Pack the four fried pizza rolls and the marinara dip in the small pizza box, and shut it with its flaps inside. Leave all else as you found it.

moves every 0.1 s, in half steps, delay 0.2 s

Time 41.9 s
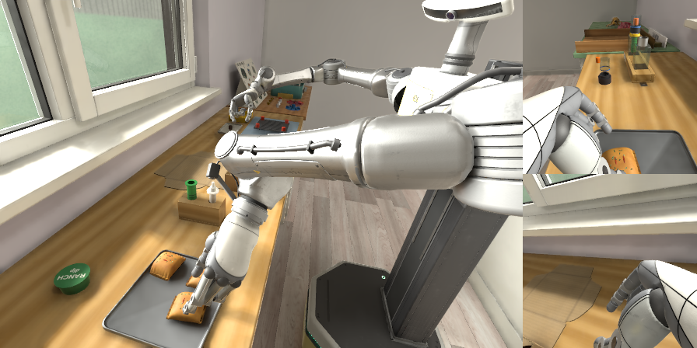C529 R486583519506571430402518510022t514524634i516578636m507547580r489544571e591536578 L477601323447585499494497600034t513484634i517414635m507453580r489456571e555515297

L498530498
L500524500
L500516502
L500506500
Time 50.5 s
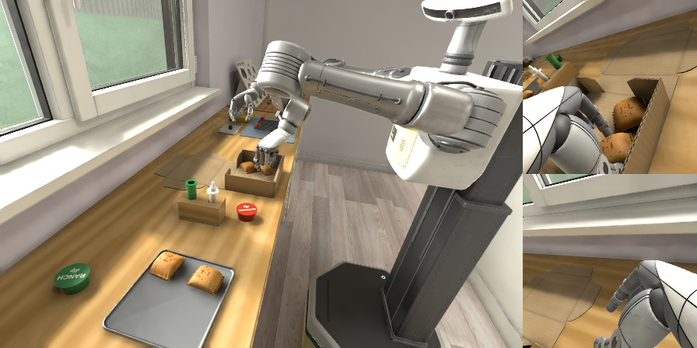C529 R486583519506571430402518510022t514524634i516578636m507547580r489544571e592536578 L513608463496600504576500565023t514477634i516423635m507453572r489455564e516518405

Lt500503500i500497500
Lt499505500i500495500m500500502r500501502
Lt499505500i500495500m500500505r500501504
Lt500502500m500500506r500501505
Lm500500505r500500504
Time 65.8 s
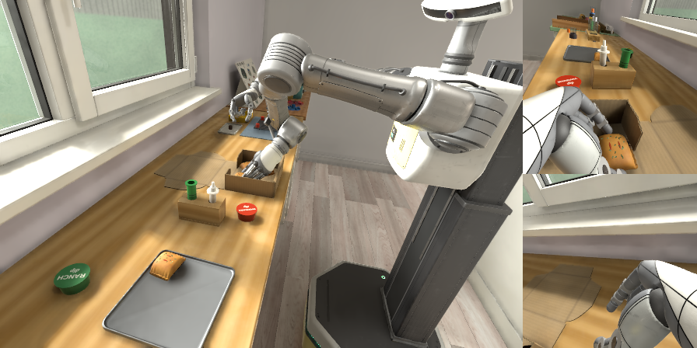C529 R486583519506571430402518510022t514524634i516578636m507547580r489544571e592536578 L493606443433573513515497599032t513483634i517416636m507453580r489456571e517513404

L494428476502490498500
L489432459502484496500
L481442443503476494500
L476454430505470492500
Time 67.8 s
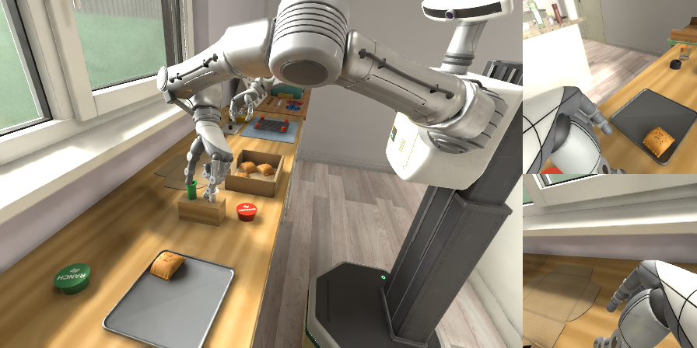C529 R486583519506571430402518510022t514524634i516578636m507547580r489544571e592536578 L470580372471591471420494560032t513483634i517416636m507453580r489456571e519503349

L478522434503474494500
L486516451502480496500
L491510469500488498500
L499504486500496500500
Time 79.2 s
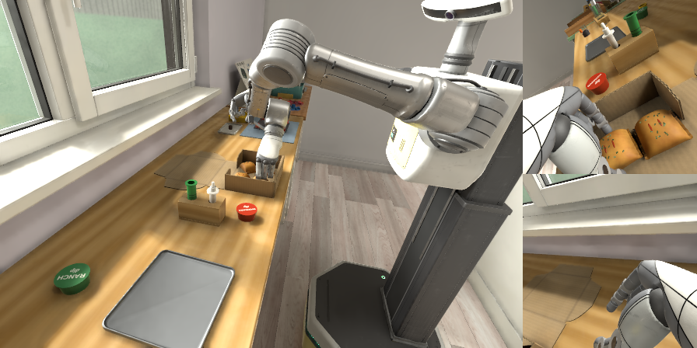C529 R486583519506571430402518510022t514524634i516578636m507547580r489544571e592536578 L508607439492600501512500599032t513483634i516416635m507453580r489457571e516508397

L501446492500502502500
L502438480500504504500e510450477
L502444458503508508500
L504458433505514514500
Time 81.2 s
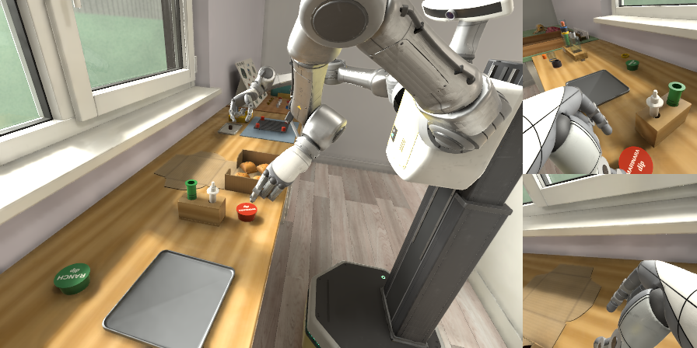C529 R486583519506571430402518510022t514524634i516578636m507547580r489544571e592536578 L507590392460588524548498588032t513483634i516416635m507453580r489456571e528485347

L477546512t499509500i500490500
L471554514e471542535
L477552512500500498500e475540532
L487542507
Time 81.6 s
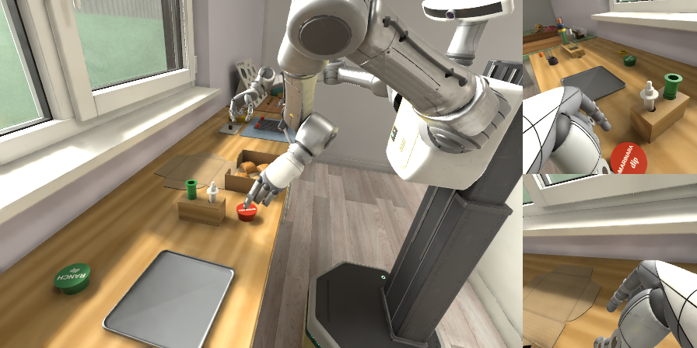C529 R486583519506571430402518510022t514524634i516578636m507547580r489544571e591536578 L502600395461589523548498588046t512492634i516406635m507453580r489456571e523492352

L494534504
L496530502
L496524500
L498516500
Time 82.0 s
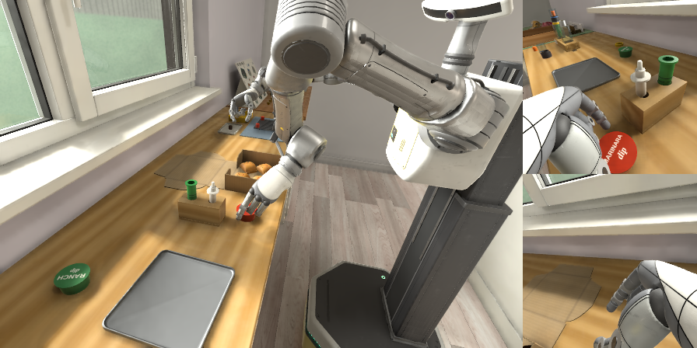C529 R486583519506571430402518510022t514524634i516578636m507547580r489544571e592536578 L500607396461589523548498588047t511493634i516405635m507453580r489456571e519498356

hold
L502502498
hold
hold
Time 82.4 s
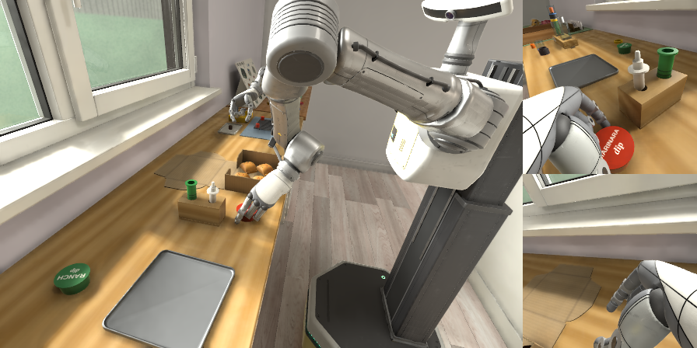C529 R486583519506571430402518510022t514524634i516578636m507547580r489544571e592536578 L500610396461589523548498588047t511493634i516405635m507453580r489456571e518500357

L502498498i500502500
Lt501497500i500505500
Li500505500
Li500505500
Lt501497500i500505500
Li500505500
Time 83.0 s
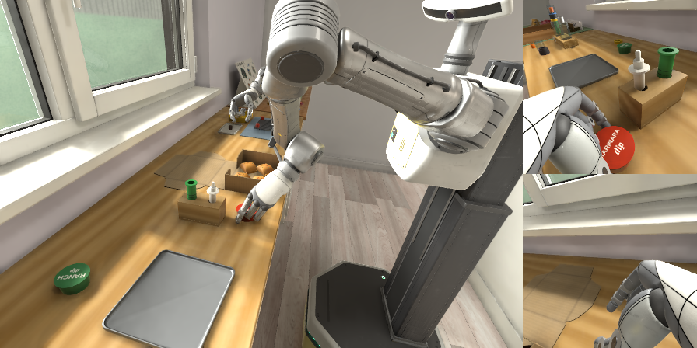C529 R486583519506571430402518510022t514524634i516578636m507547580r489544571e592536578 L500610396461589523548498588042t512490634i516410635m507453580r489456571e518500357

Li500505500
Lt500498500i500505500
Lt501498500i500505500
Lt501497500i500505500
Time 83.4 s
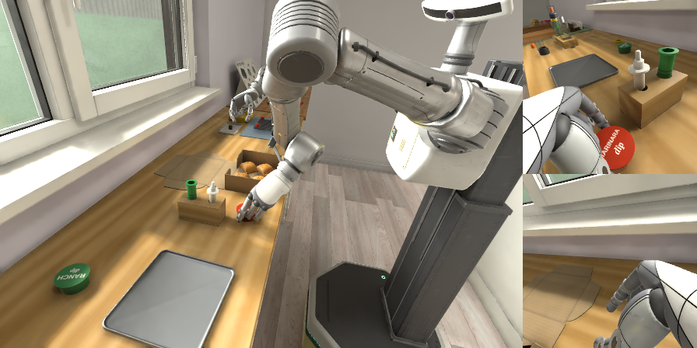C529 R486583519506571430402518510022t514524634i516578636m507547580r489544571e592536578 L500610396461589523548498588036t512488634i516416635m507453580r489456571e518500357

Li500505500
Lt500499500i500502500
Lt500495500i501505499m500500498r500500498
Lt500495500m500500496r500500497
Lt500493499i500507499r500500497
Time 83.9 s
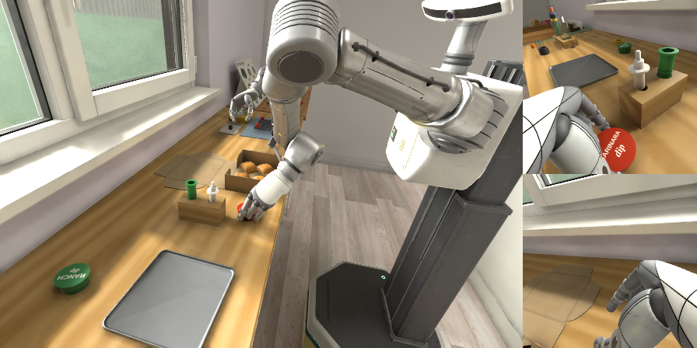C529 R486583519506571430402518510022t514524634i516578636m507547580r489544571e592536578 L500610396461589523548498588033t513486634i516420636m507453579r489456571e518500357

Lt500494499m500500497r500500497
Lt500494499m500500497r500500497
Lt500494500m500500497r500500497
hold
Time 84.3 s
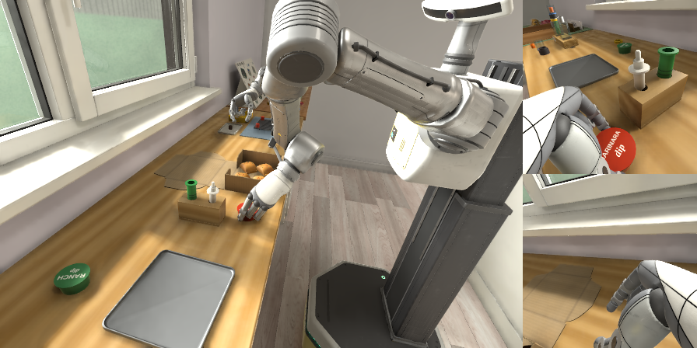C529 R486583519506571430402518510022t514524634i516578636m507547580r489544571e592536578 L500610396461589523548498588032t513486634i516421635m507453575r489456567e518500357

Lt500494500m500499498r500499498
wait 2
L502496498
L502486500
L502474500
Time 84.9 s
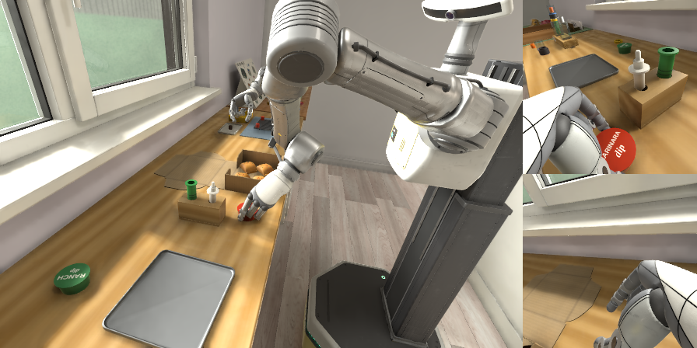C529 R486583519506571430402518510022t514524634i516578636m507547580r489544571e592536578 L500610396461589523548498588033t513486634i516421635m507452572r489455564e518500357

L502454504500502500500
L503438510500506500500t500494499r500499500
L504438524498516500500t500494499e522448500
L503446540498524500500t500494499
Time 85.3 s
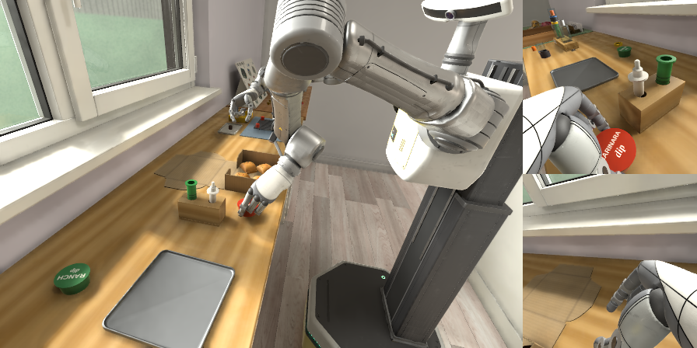C529 R486583519506571430402518510022t514524634i516578636m507547580r489544571e592536578 L500601398462589524550498587033t513486634i516421635m507452572r489455564e521493354

L504456554496530498500t500494500
L505466560496534498500t499494500i501506499
L505470560498536498500t499494500
L505470560498536498500t499493499
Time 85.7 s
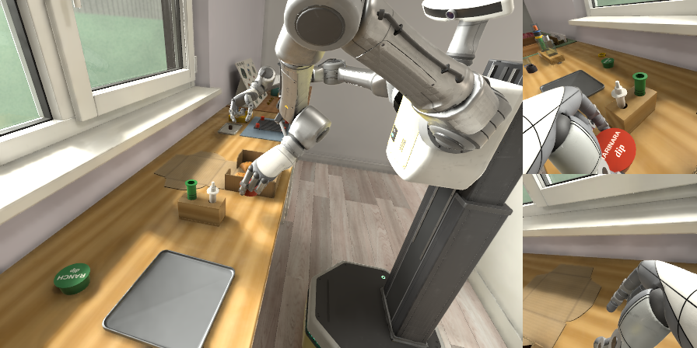C529 R486583519506571430402518510022t514524634i516578636m507547580r489544571e592536578 L501591409468590528567500574033t513486634i516421635m507452572r489455564e525484358

L505474560498536498500t500493499e510476519
L505478560498536498500t500494499e510480521
L505486560496536498500t499494500
L505492562498536496500t499494500
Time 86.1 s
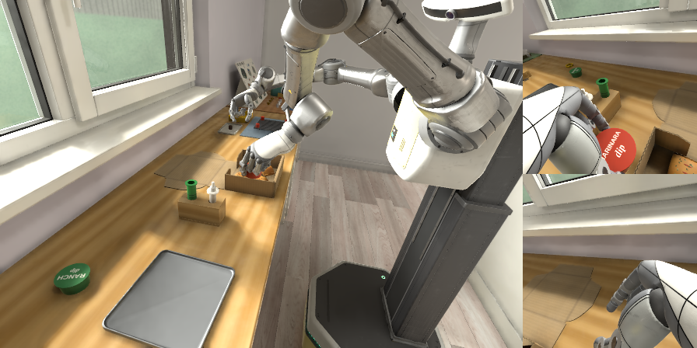C529 R486583519506571430402518510022t514524634i516578636m507547580r489544571e592536578 L502587421477591533582500557033t513486634i516421635m507452572r489455564e527479362

L503496562498536496500t499493500
L503498560498536498500t500493499
L505502560498536498500t499494499e496500528
L507506560498536498500t499494499
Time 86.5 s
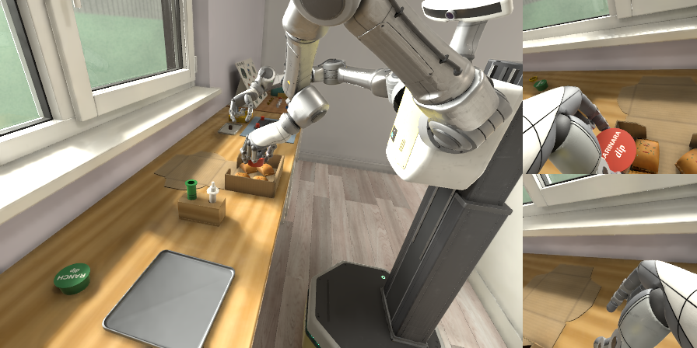C529 R486583519506571430402518510022t514524634i516578636m507547580r489544571e592536578 L503586434488593535594500533033t513486634i516421635m507452572r489455564e527478366

L505510558498534498500t499494500
L504512552498530498500t499494500
L501510538500522498500t499493500
L502506524500514500500t499493499
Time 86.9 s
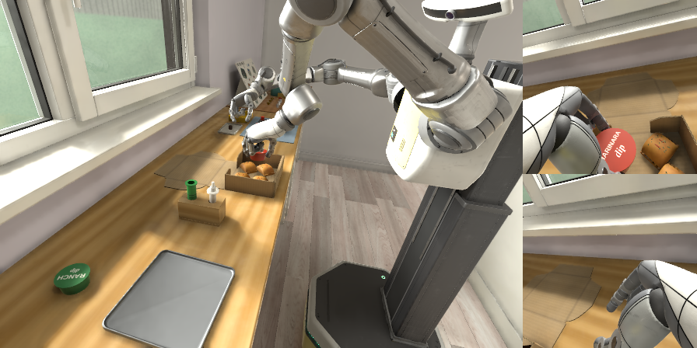C529 R486583519506571430402518510022t514524634i516578636m507547580r489544571e592536578 L504588448498594534600499508033t513486634i516421635m507452572r489455564e526479373

L503504510502508500500t499494499
Lt499494499
Lt499494500
Lt499493500
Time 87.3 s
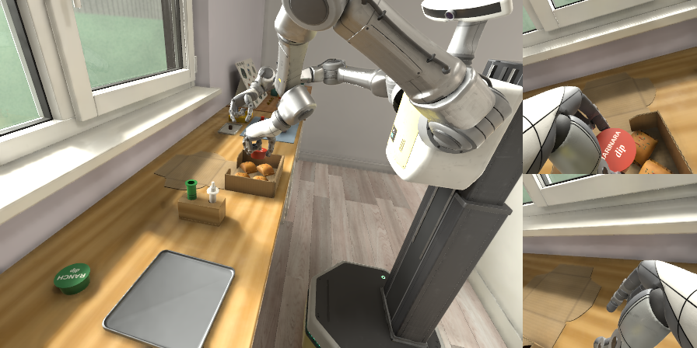C529 R486583519506571430402518510022t514524634i516578636m507547580r489544571e592536578 L505589453502594534600498498033t513486634i516421635m507452572r489455564e525481374

L502500498t499493500
L500512498t499493499
L496530496t499494499
L496554496t499494499e478542520
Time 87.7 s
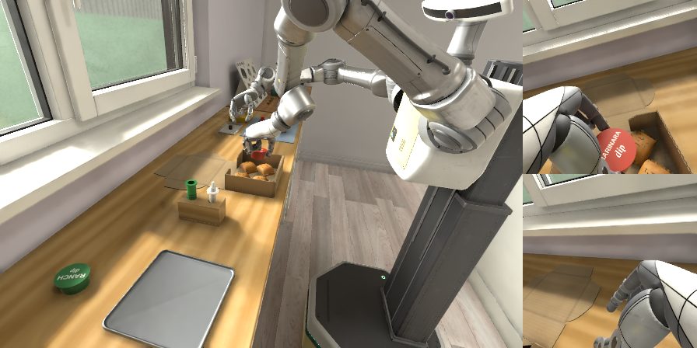C529 R486583519506571430402518510022t514524634i516578636m507547580r489544571e592536578 L505590453502594534600498498033t513486634i516421635m507452572r489455564e524482374

L498568496t499494500
L500562496t499493500
L500550496t499493500
L502532498t499493499
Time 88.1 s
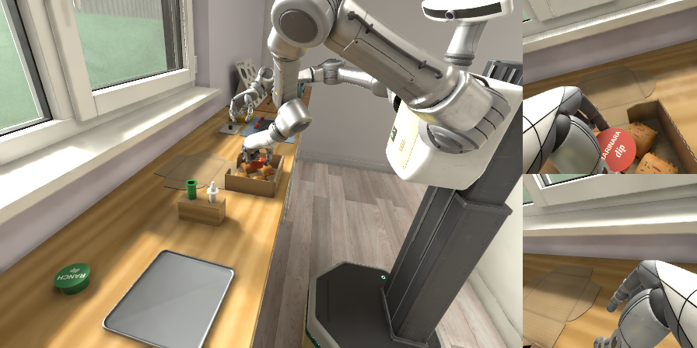C529 R486583519506571430402518510022t514524634i516578636m507547580r489544571e592536578 L504602452503594534600498498033t513486634i516421635m507452572r489455564e519492378

L502518498t499494499
L502506498t499494499
L502500498t499494500
Lt499494500
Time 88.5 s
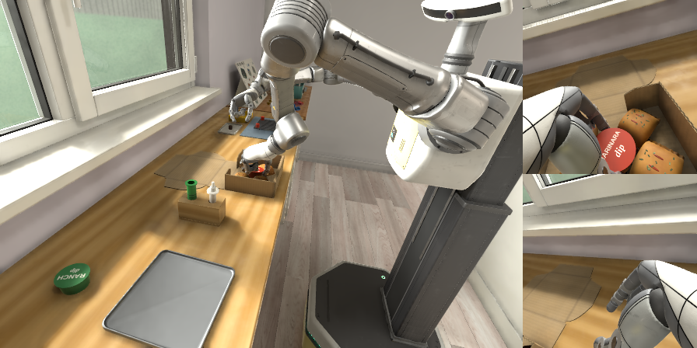C529 R486583519506571430402518510022t514524634i516578636m507547580r489544571e592536578 L503609452502594534600498498033t513486634i516421635m507452572r489455564e517497379

Lt499493500
Ri500496499 Lt499495500i501504500
Rt500504500i500493499 Lt500498500i500501500
Ri500494500 L504498498t500501500i499500500
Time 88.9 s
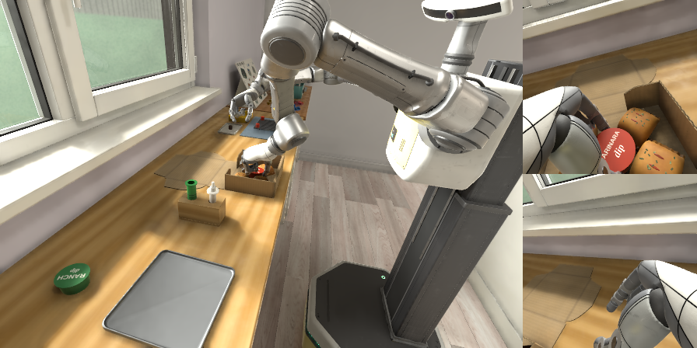C529 R486583519506571430402518510022t514524634i516578636m507547580r489544571e592536578 L503609452502594534600498498033t513486634i516421635m507452572r489455564e517497379

Ri500496500 Li500499500
Rt500503500i500497500 Lt500501500
Rt500503500 Lt500501500i501499500
Rt501503500i500498500 Lt499503500i500497500
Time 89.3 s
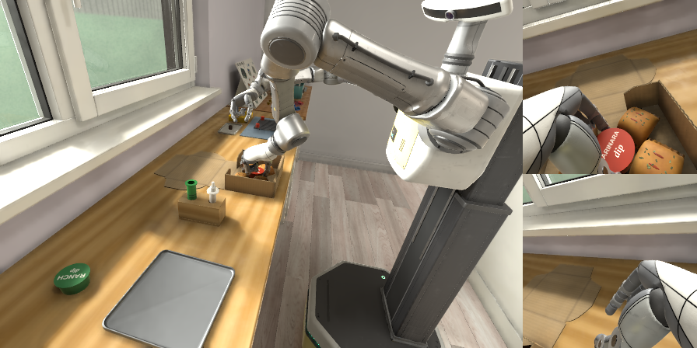C529 R486583519506571430402518510016t515527634i516572635m507547580r489544571e592536578 L504609452502594534600498498035t512487634i516420636m507452572r489455564e517497379

Ri500496499 Lt499506500i500492500m500500503r500501502
Rt501510498i502488497m500500498r500500498 Lt500504500i500491500m500501505r500501505
Rt500501500i499500500m500500501r499500500 Lt500501500m500501506r500501505
Rt500504499i500498499m500501500r500500499 Lt500498500m500500505r500501504
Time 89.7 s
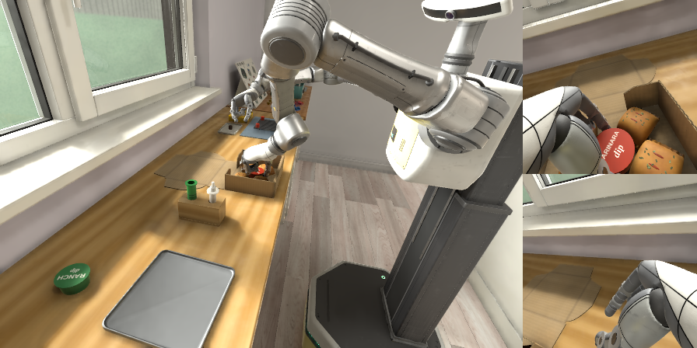C529 R486583519506571430402518510010t515531634i517568635m507547580r489544571e592536578 L504608452502594534600498498042t512492634i516414636m507452573r489455565e517497379

Rt499496501i499506501m500500501r500500501 Lt501497500m500500503r500501503
Ri499504501 L504498498m500500502
L506494498
L506486498
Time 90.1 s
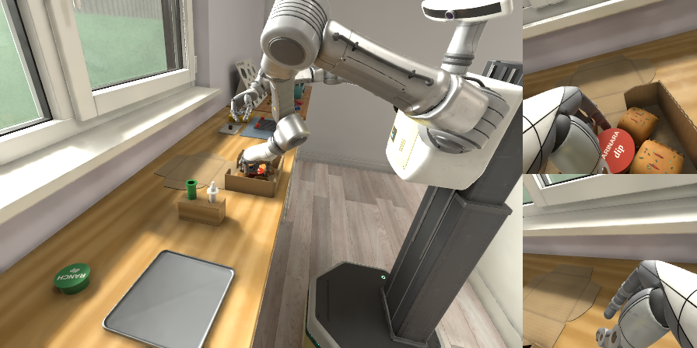C529 R486583519506571430402518510009t516533634i517568635m507547580r489544571e592536578 L504608452502594534600498498042t512490634i516410636m507453580r489457571e517497379

L506468498
L504450498e518456497
L498434496500498498500
L487428493501494494500
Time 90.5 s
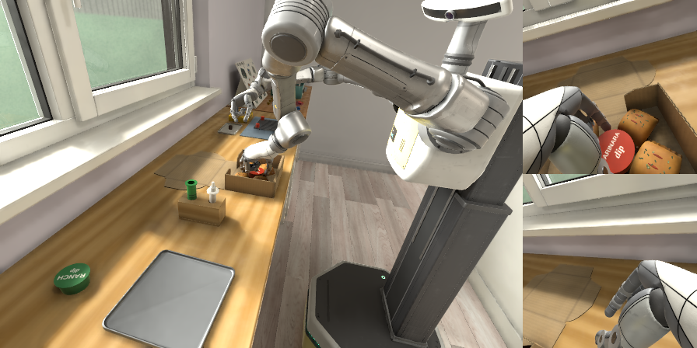C529 R486583519506571430402518510010t515531634i516569635m507547580r489544571e592536578 L504602452502594534600498498041t512489634i516410636m507453580r489457571e520491378

L469442487503488488500
R501498494 L452462478504482482500
R499498482 L442478473506476477500
R499500466 L435486471508474475500
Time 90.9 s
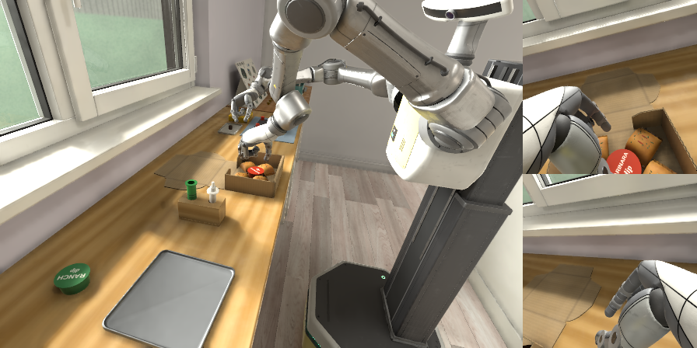C529 R486583519506571430402518510010t515531634i516569635m507547580r489544571e592536578 L498591450507593536599490507041t512489634i516410636m507453580r489457571e524482371

R499502440e473492486 L431490470510472475500e496514476
R497504414e462488481 L433492467510472475500e487538461
R496502398e452486474 L433490469508472475500
R495504390e447486468 L435494467508474475500
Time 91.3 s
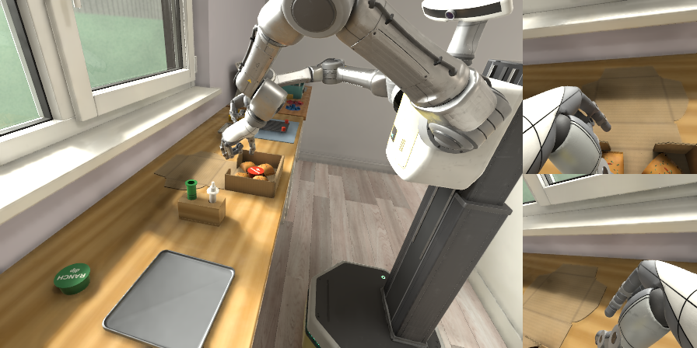C529 R486583510506571430402518510010t515531634i516569635m507547580r489544571e587534575 L486588445514589543594474523041t512489634i516410636m507453580r489457571e524485363

R497504388e441482463 L435492469508474477500e488534481
R497504390e438480457 L435492471510472475500e484552477
R497502392e436476449 L436490473510472475500e480562480
R495504390e433476443 L435496469508474477500
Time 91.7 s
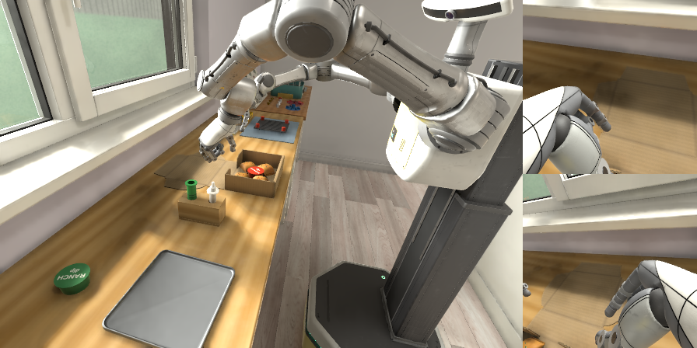C529 R484585487506571430402518510010t515531634i516569635m507547580r489544571e575529568 L471586439521584551581456539041t512489634i516410636m507453580r489457571e521494356

R495506390e433476437 L433504467506478481500
R497510394e434474431 L431516466505482486500
R502518400e440478431 L429530462503488492500
R502524409e446488432 L431540462502494498500
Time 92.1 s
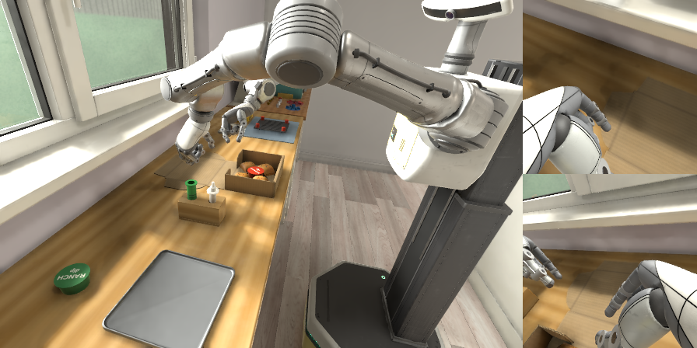C529 R482587461506571430402518510010t515531634i516569635m507547580r489544571e561523555 L455587433525576560563440550041t512489634i516410636m507453580r489457571e517505355

R502522434e459494445 L447534470
R505516459 L468522481
R506506481 L487510493
hold
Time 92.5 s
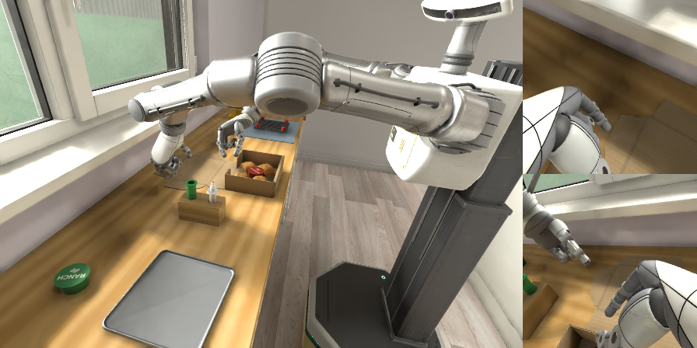C529 R482591447506571430402518510010t515531634i516569635m507547580r489544571e553520544 L443594426525575561560438551041t512489634i516410636m507453580r489457571e514516357

hold
hold
hold
hold
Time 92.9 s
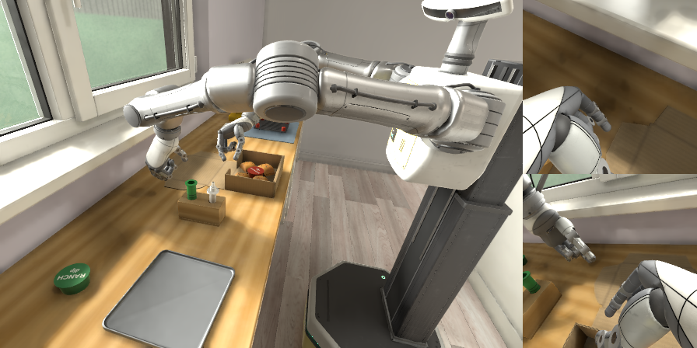C529 R482592446506571430402518510010t515531634i516569635m507547580r489544571e552520543 L442595426524575561561439551041t512489634i516410636m507453580r489457571e514516358

hold
R504500500 L504496502
hold
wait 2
R504498498e500520504
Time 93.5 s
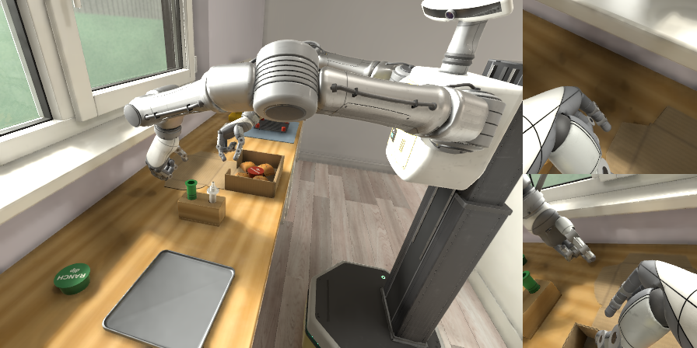C529 R482592446506571430402518510010t515531634i516569635m507547580r489544571e552520543 L442595426524575561561439551041t512489634i516410636m507453580r489457571e514516358

Re503546512
Re508568519
Re508570519
Re509572513
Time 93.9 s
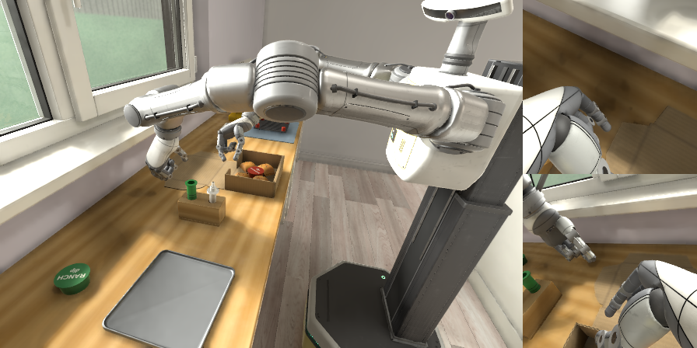C529 R482592445506571430402518510010t515531634i516569635m507547580r489544571e553527546 L442595426524575561561439551041t512489634i516410636m507453580r489457571e514516358

R504498500e509568509
Re506546505
hold
hold
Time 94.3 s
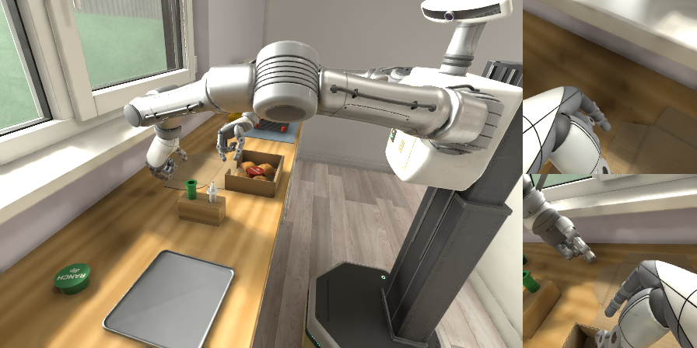C529 R483592445506571430402518510010t515531634i516569635m507547580r489544571e555539548 L442595426524575561561439551041t512489634i516410636m507453580r489457571e514516358

hold
R502504498 L502504500t500499500i500503500
R504512496 L502510500t501496500i500506500
R505522492 L502516498t501492500i500509500
R505528490 L504522496t502491500i500510500
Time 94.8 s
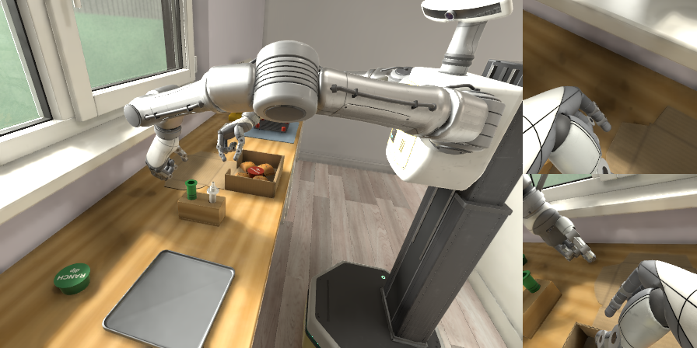C529 R483594445506571430402518510010t515531634i516569635m507547580r489544571e555540548 L442596426524575561561439551039t512488634i516413636m507453580r489457571e514517358

R505532488 L504526496t502492500i500505500
R505532488 L502526498t499500500i500505499
R503526492 L502520498t501486498i502519496m500500498r500500498
R504516496 L504512498t500501500i500501500m500500501r500500501
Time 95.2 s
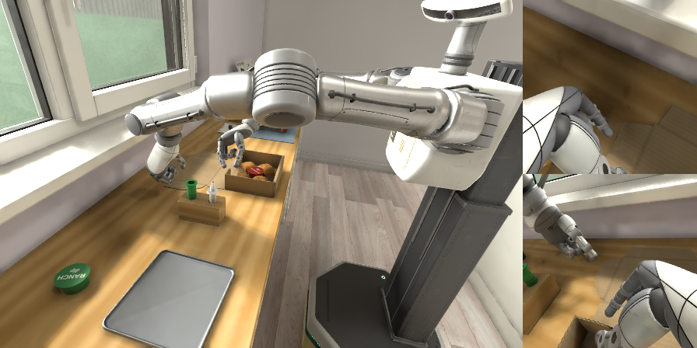C529 R483600442506571430402518510010t515531634i516569635m507547580r489544571e554544546 L442602425524575561561439551025t514479634i517421636m507453580r489457571e514520358

R504506498 L504504500500500500500t500499500m500500501r500500501
hold
hold
hold
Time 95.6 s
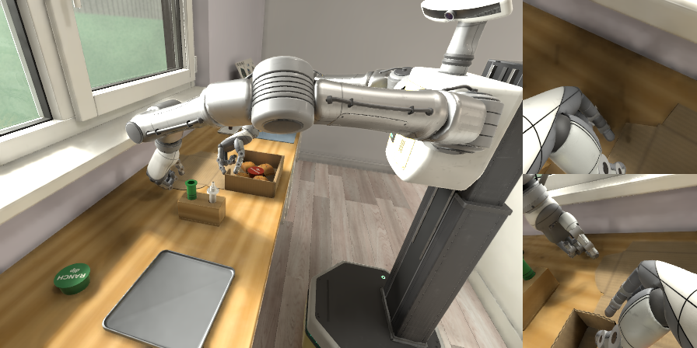C529 R483603442506571430402518510010t515531634i516569635m507547580r489544571e554545545 L442604425525575561560439551022t514477634i517423635m507453580r489457571e513522358

Rt500503500i500497500
Rt501504500i501496500
R504498500t501504500i501495500
Rt501504500i501495500
Ri500496500
Rt500503500i500495500
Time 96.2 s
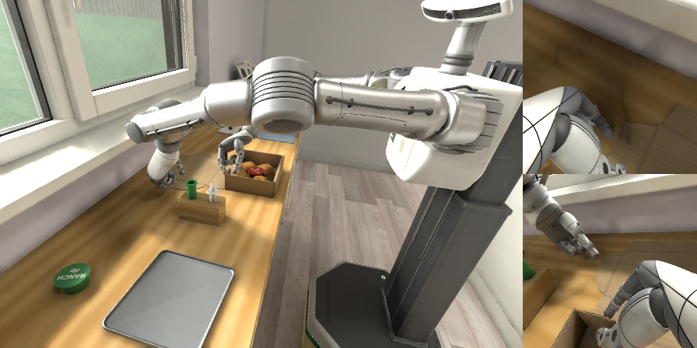C529 R483603442506571430402518510003t516536634i517564635m507547580r489544571e554545545 L442604425525575561560439551022t514477634i517423635m507453580r489457571e513522358

Rt500503500i500495500
Rt501503500i501495500
Rt501503501i501495500
Rt500504501i500499500
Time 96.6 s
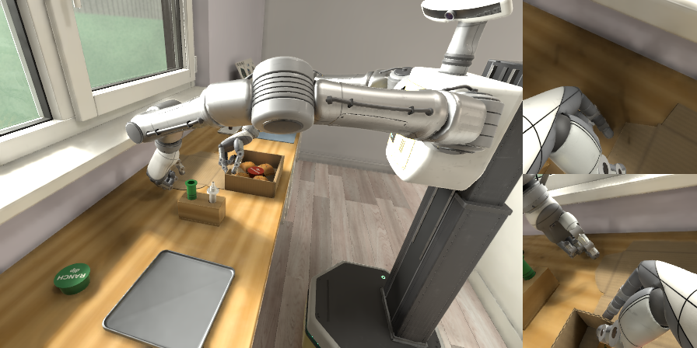C529 R483603442506571430402518510000t517540634i518559636m507547580r489544571e554545545 L442604425525575561560439551022t514477634i517423635m507453580r489457571e513522358

Rt500502499i500497499
Rt500507497i501491497m500500498r500500499
R504498498t501511495i503486495m500500496r500500497
R506498500t501513495i503485494
